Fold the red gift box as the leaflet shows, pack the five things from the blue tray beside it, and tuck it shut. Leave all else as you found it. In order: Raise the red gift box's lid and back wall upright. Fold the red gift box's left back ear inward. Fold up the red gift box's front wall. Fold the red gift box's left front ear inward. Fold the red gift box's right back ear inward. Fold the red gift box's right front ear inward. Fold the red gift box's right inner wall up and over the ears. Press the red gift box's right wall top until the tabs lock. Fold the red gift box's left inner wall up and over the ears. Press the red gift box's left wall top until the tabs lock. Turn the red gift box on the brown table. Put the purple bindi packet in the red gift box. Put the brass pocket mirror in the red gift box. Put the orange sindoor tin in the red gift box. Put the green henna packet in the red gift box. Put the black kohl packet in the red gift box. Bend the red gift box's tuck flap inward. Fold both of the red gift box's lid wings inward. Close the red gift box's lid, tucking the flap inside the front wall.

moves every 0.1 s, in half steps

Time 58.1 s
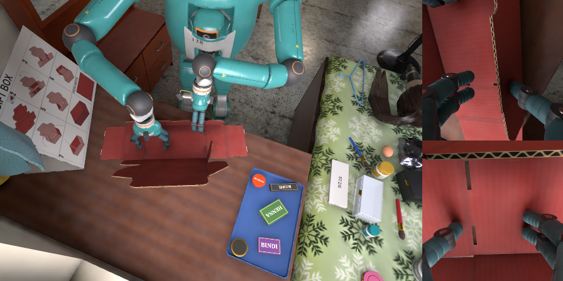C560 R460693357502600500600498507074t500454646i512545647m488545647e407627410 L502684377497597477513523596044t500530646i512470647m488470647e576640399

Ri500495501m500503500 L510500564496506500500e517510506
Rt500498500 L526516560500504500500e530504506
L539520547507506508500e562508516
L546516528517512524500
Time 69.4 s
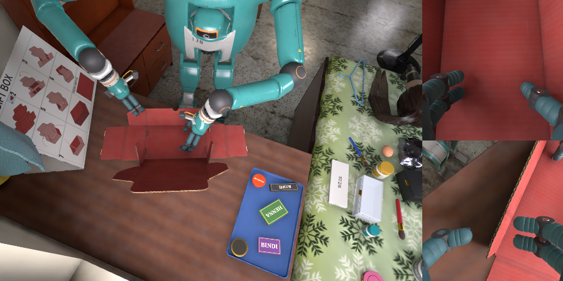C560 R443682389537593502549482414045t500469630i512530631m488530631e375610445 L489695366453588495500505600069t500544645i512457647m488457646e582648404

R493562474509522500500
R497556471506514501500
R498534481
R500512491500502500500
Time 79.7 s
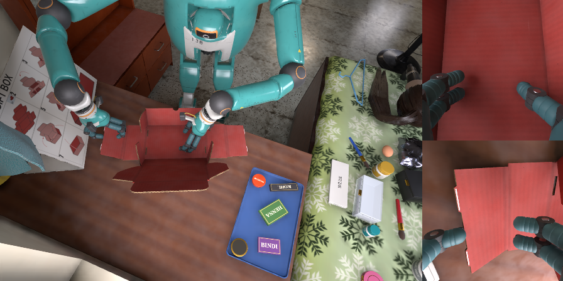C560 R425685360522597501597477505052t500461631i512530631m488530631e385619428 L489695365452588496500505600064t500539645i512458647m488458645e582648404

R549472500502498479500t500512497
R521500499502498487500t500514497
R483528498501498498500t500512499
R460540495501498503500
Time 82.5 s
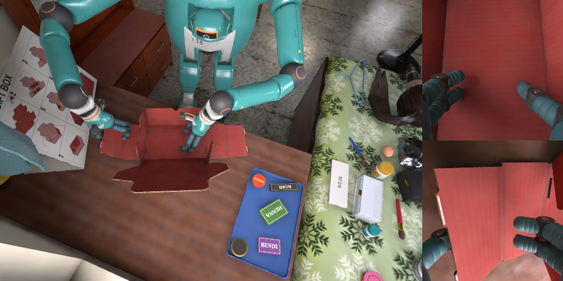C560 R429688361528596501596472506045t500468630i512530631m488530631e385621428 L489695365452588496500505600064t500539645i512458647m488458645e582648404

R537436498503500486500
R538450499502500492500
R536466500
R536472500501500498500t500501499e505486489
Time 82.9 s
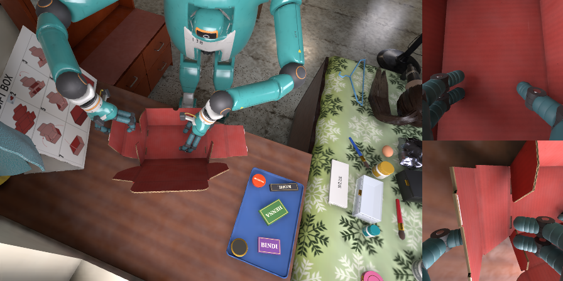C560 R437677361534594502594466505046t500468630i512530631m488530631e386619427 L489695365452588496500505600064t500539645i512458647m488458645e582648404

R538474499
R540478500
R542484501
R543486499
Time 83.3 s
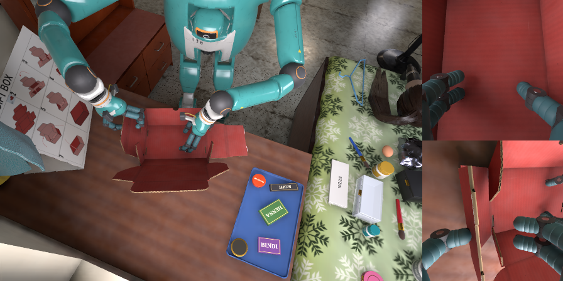C560 R445671362534594502594466505045t500468629i512530631m488530631e388617424 L489695365452588496500505600064t500539645i512458647m488458645e582648404

R545488500
R560492501
R572498503
R575510502
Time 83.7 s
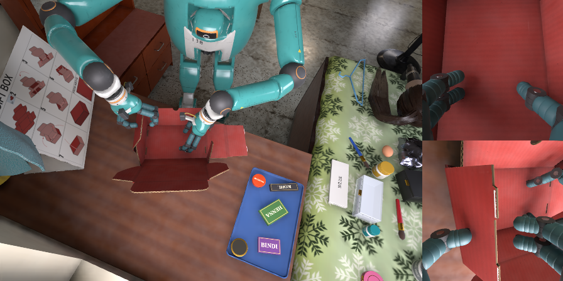C560 R458669362534594502594466505045t500468629i512530631m488530631e392618419 L489695365452588496500505600064t500539645i512458647m488458645e582648404

R568518503
R541514503
R507504499t500500501e501496498
R458490494e478482516
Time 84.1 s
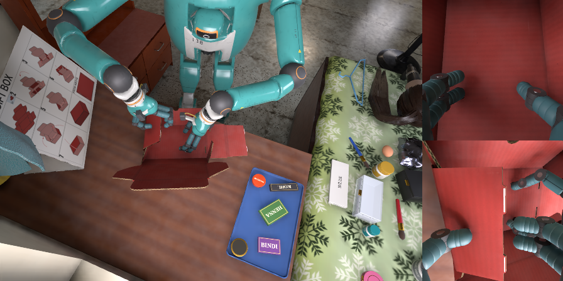C560 R467671363534594503594466505044t500469629i512530631m488530631e396620416 L489695365452588496500505600064t500539645i512458647m488458645e582648404

R419480492
R403486491499500497500t500500501
R403498491500500496500t500500501
R414508492502500496500
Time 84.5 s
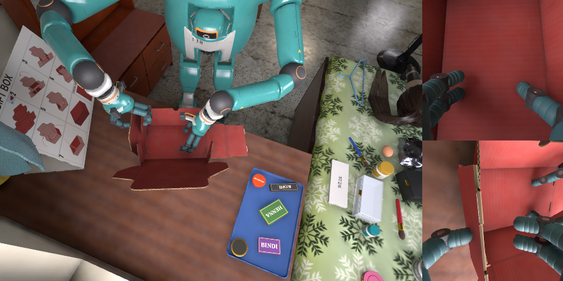C560 R448668362536593502593464505045t500469630i512530631m488530631e388616424 L489695365452588496500505600064t500539645i512458647m488458645e582648404

R429508493500500496500t500498500i500502500m500502500 L503522504
R453494496496500494500 L503496504
R470478498494500495500 L504464505
R462474499491500495500 L502434501t500503500i500499500
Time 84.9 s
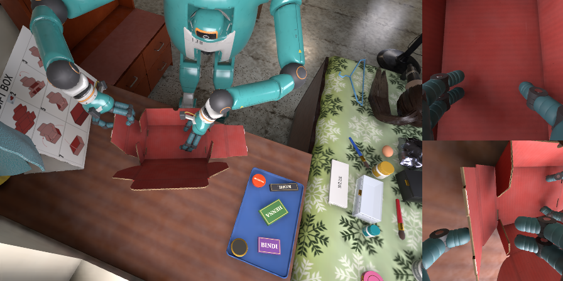C560 R437666361539592500592461506048t500467630i512532631m488532631e384615429 L490692365453588497500504600068t500542646i512458647m488457646e582647403

R442480500491500495500 L503428499501500503500
R427500499494500495500 L508448502500502513500
R422514494e486492522 L517466502498502526500
R437516495498500499500 L530468502495504540500
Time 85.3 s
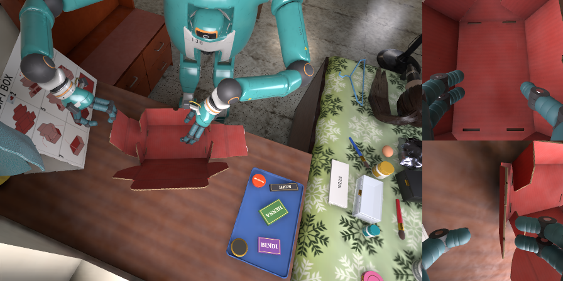C560 R425665361543590495590458509048t500467630i512532631m488532631e379612435 L491680366447585497500504600069t500544646i512457647m488457646e588645404

R457508496 L538458501493504553500
R478506500 L541458503492504559500
R493504501 L539462502493504562500
L536482500496502561500
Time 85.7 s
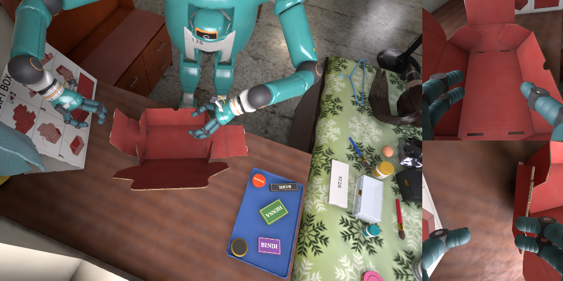C560 R417666360543590495590458509048t500467630i512532631m488532631e379612437 L499669366415553495500509600070t500544646i512457647m488457646e602655417

L532504498497500559500
L528520498499500560500
L526526497499498555500
L518526500499498538500
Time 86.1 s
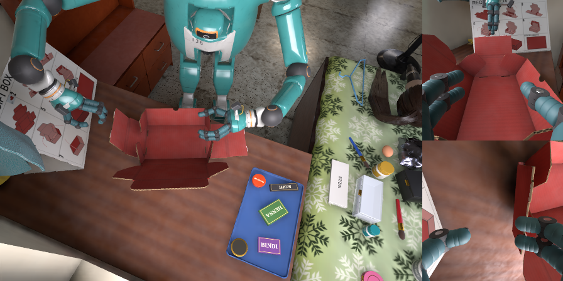C560 R417666360543590495590458509048t500467630i512532631m488532631e379612437 L505671366401512494496510599070t500544646i512457647m488457646e599671433

L509520500499500520500
L503512499
L498506499501500503500
L497502501
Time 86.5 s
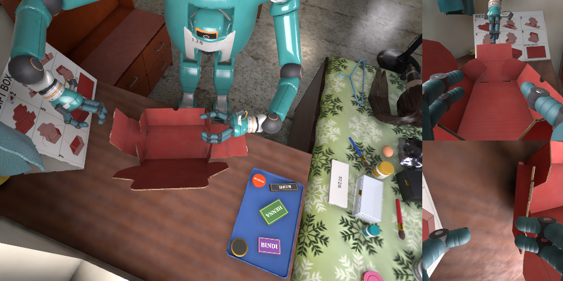C560 R417666360543590495590458509048t500467630i512532631m488532631e379612437 L506673365400503494494509599070t500544646i512457647m488457646e596674436

hold
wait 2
L502500501
R502500501
hold
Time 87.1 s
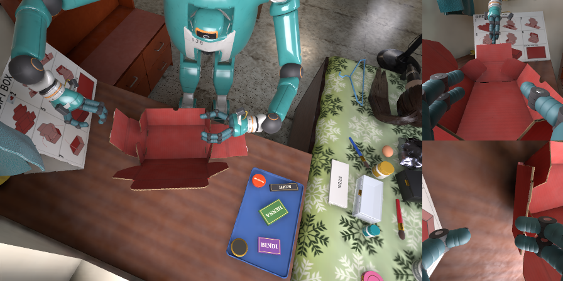C560 R417666360543590495590458509048t500467630i512532631m488532631e379612437 L506673366400503494494509599070t500544646i512457647m488457646e596674436

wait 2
Lt500504500i500497500m500496500
Lt500519500i500481500m500481500
Lt500539493i500465495m500465495
Lt500548483i500452485m500452485
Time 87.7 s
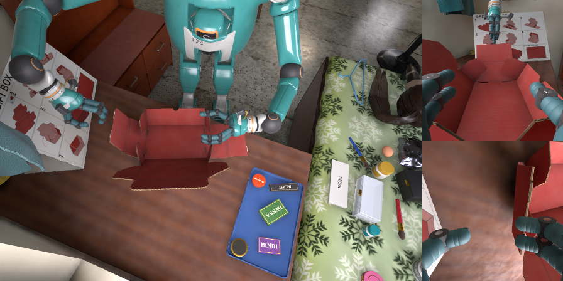C560 R417666360543590495590458509048t500467630i512532631m488532631e379612437 L506673366400503494494509599107t500563645i512439647m488439647e596674436

Lt500537482i500459482m500459482
Lt500521487
Lt500510493
Lt500506494
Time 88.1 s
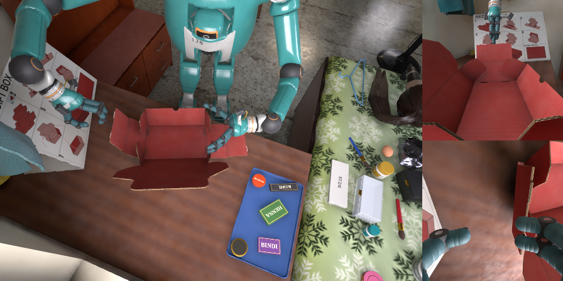C560 R417666360543590495590458509048t500467630i512532631m488532631e379612437 L506673366400503494494509599126t500599630i512400630m488400630e596674436

hold
R507510499 L497506501504500500500t500499500m500501501
R519530498 L494514504512500499500t500497503i500502502m500503503
R523538498 L491520504515500501500t500499501i500501500m500501501
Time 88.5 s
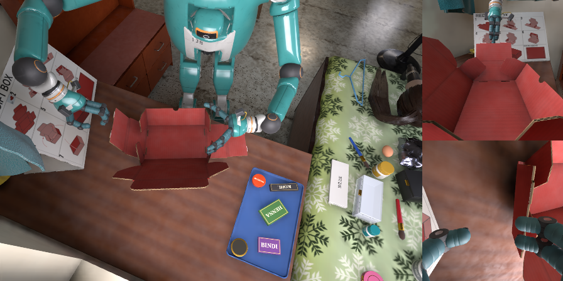C560 R418668360543590495590458509048t500467630i512532631m488532631e379613436 L505674366400503494494507600126t500601626i512398629m488399630e596674437

R518532500 L489522504517500502500t500497502i500502502m500503502
R517518502 L492518507513500500500t500499500i500499499m500498498
R526504502500498496500 L495518513510500498500t500496503i500501501m500502501
R538496501500498491500 L498520517509500500500t500495504i500504503m500505504
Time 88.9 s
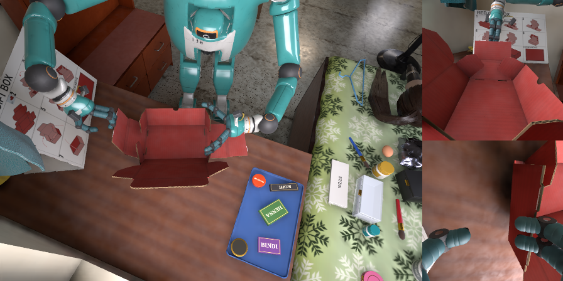C560 R423673360544590495590457509048t500467630i512532630m488532631e380616435 L504676367400504494494500600126t500598629i512400630m488399629e595675437

R548494502501498485500 L498518517t500494504
R551496501502498483500 L497518519t500495504i500504503m500506505
R545498500501500485500 L497518519t500505497i500499499m500502502
R540500500500500487500 L500518518t500506496
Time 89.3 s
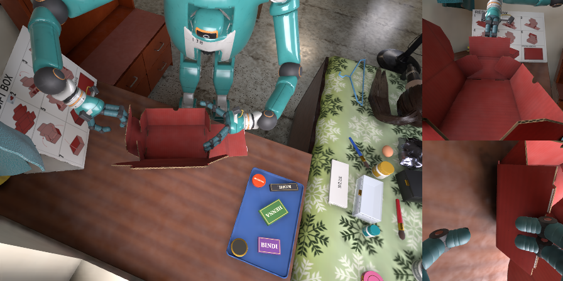C560 R434671361554584496584447510049t500467630i512532631m488532631e381619434 L503676371400504493493501600126t500594632i512403633m488401631e596676440

R540502500502500487500 L500518518m500502501
R531502500500500491500e503504495 L498516517
Ri500499500 L499510515513502502500
L501514516508500502500t500498501i500499499
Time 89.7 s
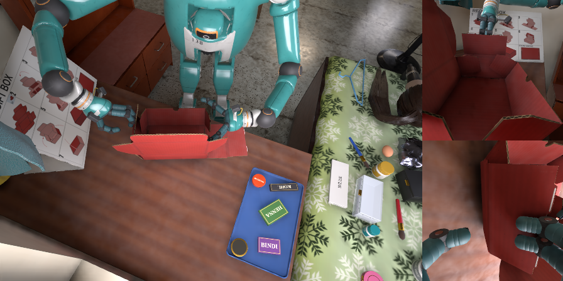C560 R440672361559581496580441510049t500467630i512533631m488532631e382620434 L503677374400504494494498600126t500599629i512401631m488402631e597677443

L502522514499500502500t500495503i500502501m500502501
R501502498i500499500 L503528513494500499500t500493505i500503503m500503503
L505530512492500498500t500494505i500504503m500503503
L506530510491502500500t500497503
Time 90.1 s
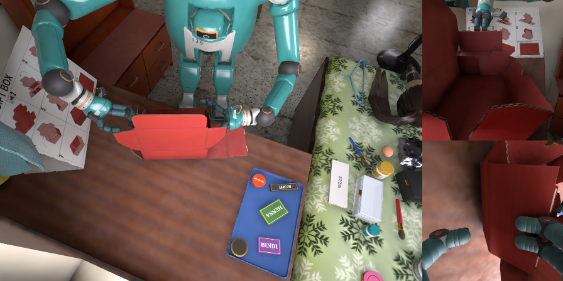C560 R440671361559581496580441510049t500467630i512532631m488532631e382620434 L503680377400504493493507600126t500592633i512404633m488405634e597679447

L505532507491502500500t500497502i500503502m500502501
L504530505494500499500i500502501m500502500
L504526500496500500500t500497502i500503501m500503501
L506524496498500499500t500499501
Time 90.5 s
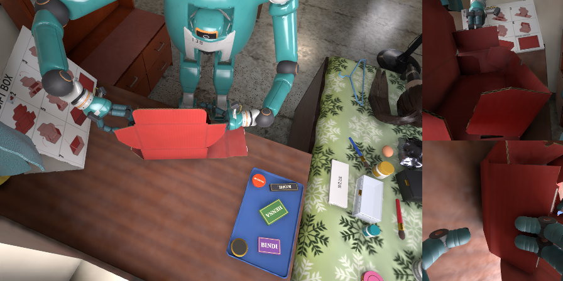C560 R440671361559581496580441510048t500467630i512532631m488532631e382620434 L504683378400503494494519598126t500589635i512407635m488406634e596680448

L507518495t500497502i500503501m500505503
L505516494t500496503i500504502m500506504
L505514491509500500500t500495503i500504502m500507504
L505514491t500497502
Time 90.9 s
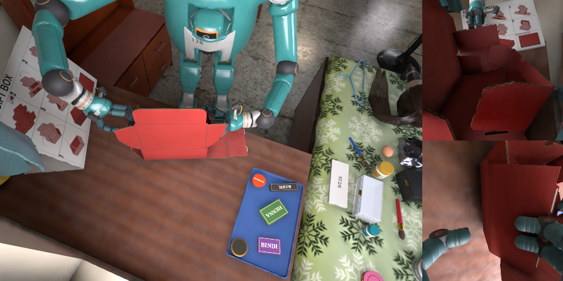C560 R440671361559581496580441510048t500467630i512532631m488532631e382620434 L505684377400503493494522597126t500586638i512411637m488409636e595680448

L504514493509500500500t500496503i500504502m500507504
L504514493t500498501i500503501m500504502
Ri500500499 L504514493t500496502i500504502m500505503
L505512491t500498501
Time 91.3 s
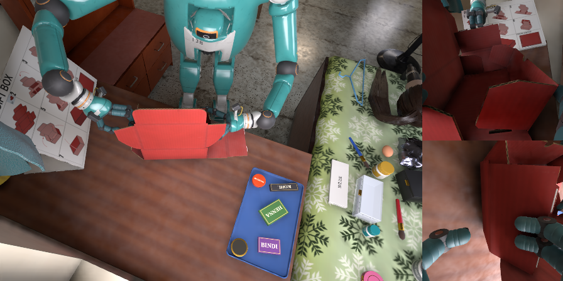C560 R440671361559581496580441510048t500467630i512532631m488532631e382620434 L505683376400503493494523597126t500581641i512416639m488415639e595680447

L505510491513500500500t500497502i500502502m500504502
L505510491515500501500t500499501m500502501
L505512491t500498501i500502501m500502501
Ri500500501 L503512490513500500500t500498501i500502501m500501501
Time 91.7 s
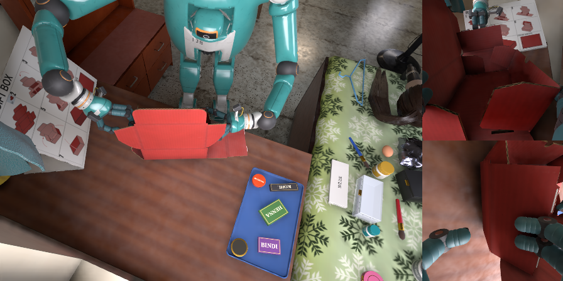C560 R440671361559581496580441510048t500467630i512532630m488532631e382620434 L506683375400503493494521598126t500579642i512418641m488418641e595679446

L501512489t500497502i500503502m500503502
Ri500500501 L502512492
L502512492513500500500t500496502i500503502m500503502
L500512491t500496502i500503502m500503502
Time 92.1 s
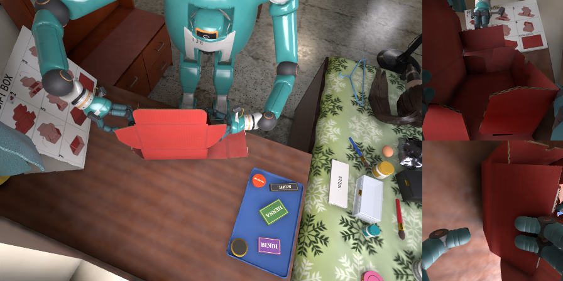C560 R440671361559581496580441510048t500467630i512532631m488532631e382620434 L506682374400503493494519598126t500577643i512420642m488421642e595679445

L501512489t500496502i500503502m500503502
L500514491t500496502i500503502m500503502
Ri500501500 L500514491t500492503i500507503m500506503e503494490
L500514491t500492503i500507503m500506503
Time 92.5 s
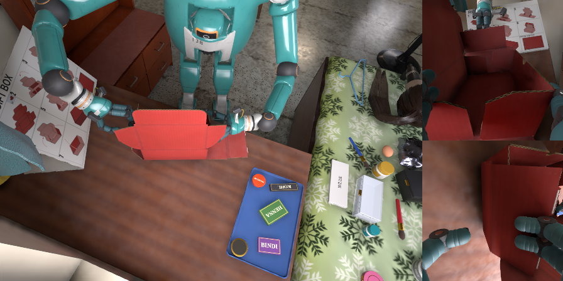C560 R440671361559581496580441510048t500467630i512532631m488532631e382620434 L505682373400503493494518598126t500573646i512425645m488426645e595678444

Lt500491503i500508504m500508504
Lt500491502i500507503m500508503
hold
hold
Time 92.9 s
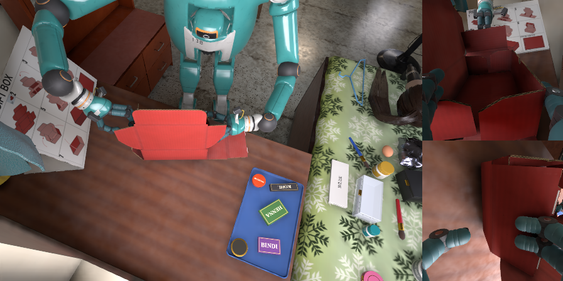C560 R440671361559581496580441510049t500467630i512532631m488532631e382620434 L505682372400503493494518598115t500564648i512433649m488430648e595678443

Li500502500
Lt500497500i500502500m500506501
Li500502500m500507501
Lt500496500
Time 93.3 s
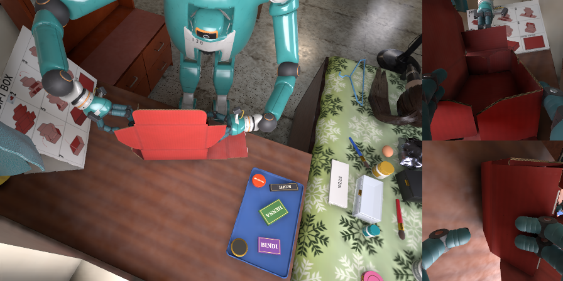C560 R440671361559581496580441510049t500467630i512532631m488532631e382620434 L505682372400503493493518598112t500562648i512436649m488431647e595678443

R500502496 Lt500496500i500502500m500508502
Lt500496500i500502500
Lt500496500i500502500m500508502
hold
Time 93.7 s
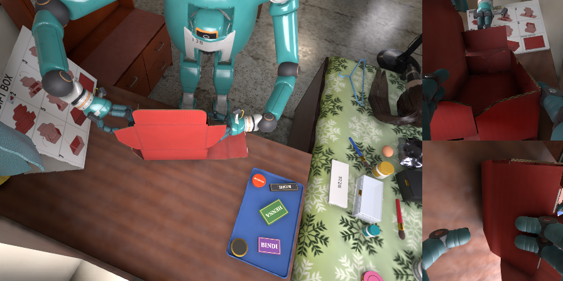C560 R440672361559581496580441510049t500467630i512532631m488532631e382621433 L505682372400503493493518598108t500560648i512439649m488432647e595678443

Ri500499500 Li500501499m500509501
Lt500497500i500501499
R503502499501500498500 Lt500496500i500502500m500509502
R516506499501500494500 Lt500495500i500502500m500509502
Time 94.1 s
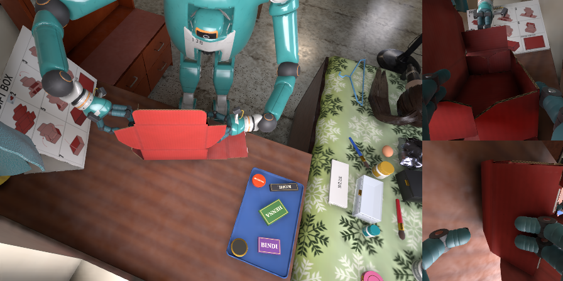C560 R440672361560580496580441510048t500467630i512532631m488532631e382621433 L505682372400503493493518598105t500559647i512440648m488433647e595678443

R533510501502500487500i500500499 L502516501i500502500m500510502
R540512500501500485500 Lt500496500i500502500
R542512501501500485500
R535518502506500488500i500501500 Lt500498499i500500499m500509501
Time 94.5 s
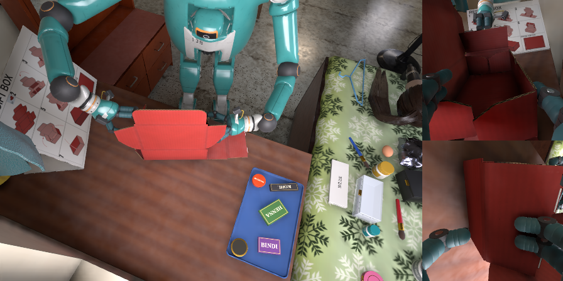C560 R448673361567574497574433509048t500467630i512531630m488532630e383625433 L505682372400503493493518598101t500557647i512442649m488434647e595678443

R528524503511500492500i500501501 Lt500500499i500498499m500507501
R524528506512500495500 Lt500501500
R524528506511500496500 Lt500501500
R519522503506500510500 Lt500501500i500498499m500506501
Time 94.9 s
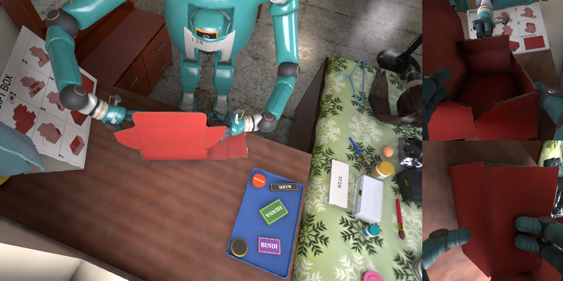C560 R454678362571570503570429504048t500467630i512532630m488532630e387630430 L505682372400503493494518598104t500558646i512441648m488434646e595678443

R513514502501500525500
R513510502499500533500i500501501m500500501 Lt500501499m500505501
R513510500498500535500 Lt500504500i500498500m500504501
R512510499498500535500e514472473
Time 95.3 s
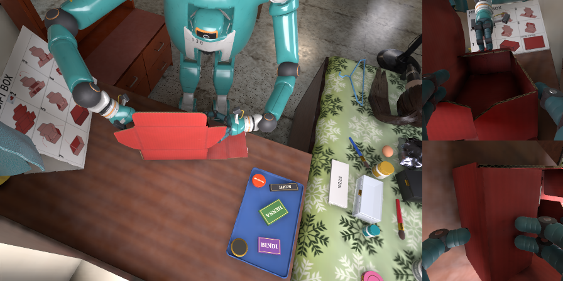C560 R456681363555583503583445504048t500467630i512532630m488532630e388626427 L505682372400503493494518598106t500560646i512439647m488434646e595678443

R512512499498498535500i500501501e517474471 Lt500504500i500498500m500504501
R507514499498498539500i500501501m500500501
R504514500498500535500 Lm500505502
Ri500500501 Lm500507502
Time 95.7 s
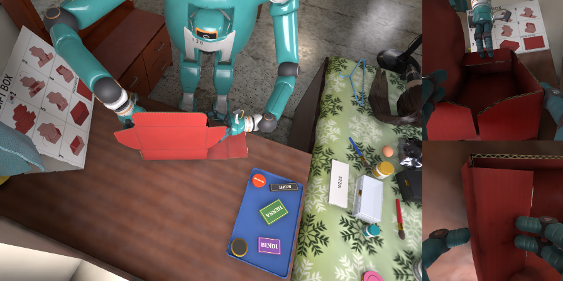C560 R457683363532595502595468505049t500467630i512533631m488532631e392622420 L505682372400503493494518598112t500564646i512438647m488433645e595678443

R499504497
Lm500508502
R499502497i500499500 L499502497500500500500m500509502
Lm500510502
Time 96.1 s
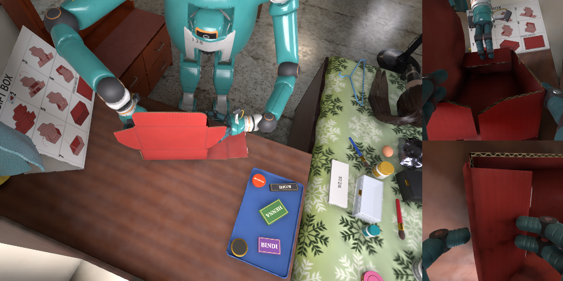C560 R457684363530595502595470505049t500467630i512533632m488532631e393622420 L505682372400503493494520598111t500565646i512438647m488435646e595678443

Ri500498499
R500500500 L500502500
Lt500498500
Lm500504501
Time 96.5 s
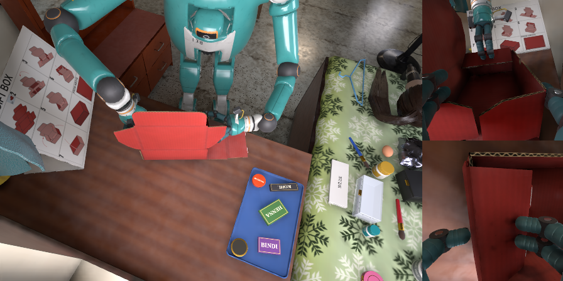C560 R457683363530595501595470504049t500467630i512532631m488532631e393621420 L505681371400503493494519598110t500565646i512438647m488439647e595678443

hold
R500508500500500518500m500499500 L499508502506500501500t500498500
R501516498500500540500t500501500 L499514502511502501500m500503501
R497522496497500537500t500502500i500498499m500498499 L500516500510502498500t500498500
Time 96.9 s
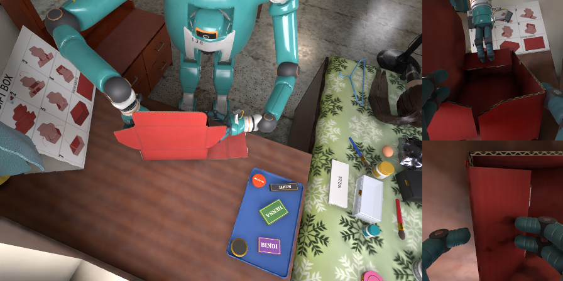C560 R457685363516599501599483504048t500467630i512532631m488532631e396620416 L505681372400502493494517598110t500564645i512438647m488438647e595678443

R488528496498500517500t500503500i500497500m500497500 L502518501
R485524499t500503499i500497499m500497499 L502518501507500499500m500504501
R491514500501500498500t500504498i500496499m500496499
R494508499i500496500m500496499
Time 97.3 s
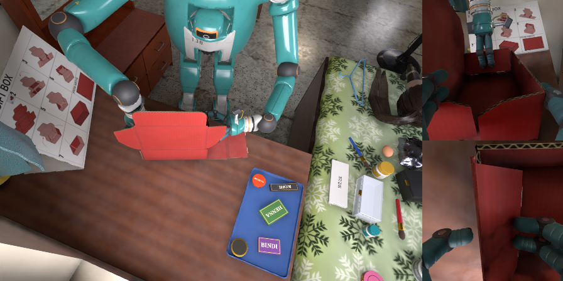C560 R455689363510600501599490504042t500471629i512530630m488530630e397622415 L505681372400503494494518598110t500564645i512438647m488437647e595678442

R495504497
R495504497501500498500t500501500i500497500 Lt500499501
R495504497t500501501
R495504497i500497500m500498500
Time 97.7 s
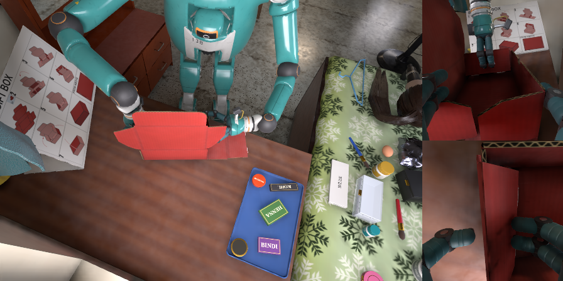C560 R454690363511599501599489504038t500473628i512528630m488528630e397622416 L505681372400503494494518598110t500564646i512438647m488437647e595678442

R495504497499500497500t500502500m500497500
R495506497
R496506500i500497499
R494506499t500501500m500497499
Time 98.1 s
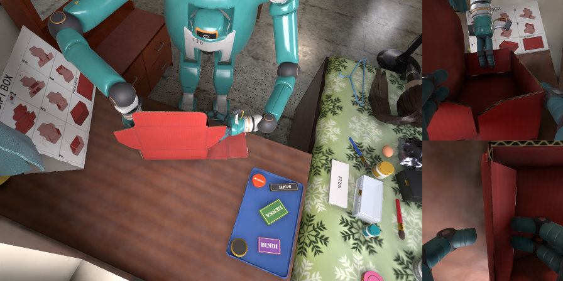C560 R453690363512599500599488504036t500474628i512527631m488527630e396622417 L505681372400503494494518598110t500564646i512438647m488437647e595678442

R494506499501500498500t500502500i500496499 Lt500499500
R494508499m500496499
R494508499t500502499i500495499
R494508499500500500500t500502499m500495499 Lm500505501
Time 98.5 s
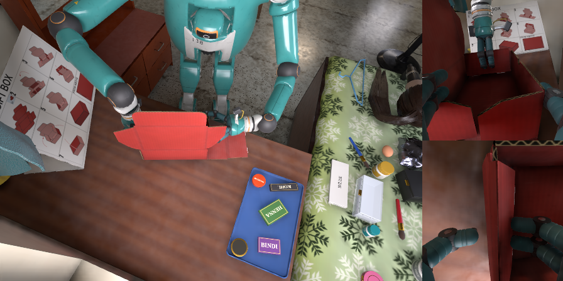C560 R453691363513599501599487504033t500476628i512527630m488526630e396623417 L505681372400503494494518598109t500564646i512438647m488437647e595678442

R494508499501500498500t500502499i500495499
Ri500495499m500495499
Rt500503499i500493498m500494498
Rt500503499m500493498
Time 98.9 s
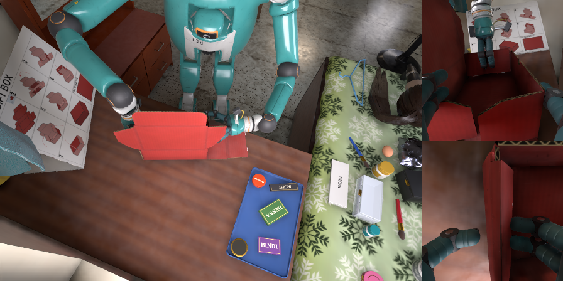C560 R453691363515599501599485504030t500478627i512526630m488525630e395623418 L505681372400503494494518598109t500564646i512438647m488437647e595678442

Rt500503499i500492498m500493498
R494506499t500503499i500492498m500493498
Rt500503499i500492498m500493498
Rt500504499i500492498m500493498 Lt500500499
